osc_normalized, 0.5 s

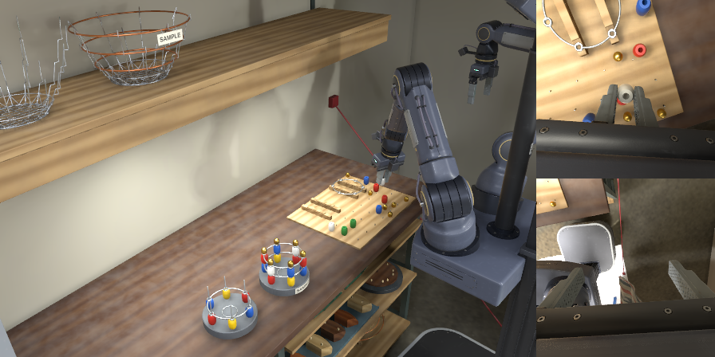R 278 -377 377, 0 0 -100, 0 -100 0, 110. L 452 -76 96, 23 -8 -97, -34 -94 0, 20. Base. Camera -429 1287 993, 65 -59 -48, -69 -73 -4

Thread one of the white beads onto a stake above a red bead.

[-0.001, 0.002, 0.001, 0.000, 0.000, 0.000, -1.00, -0.052, 0.740, 0.135, 0.001, 0.007, 0.171, 0.82, 0.000, 0.000, 0.000]
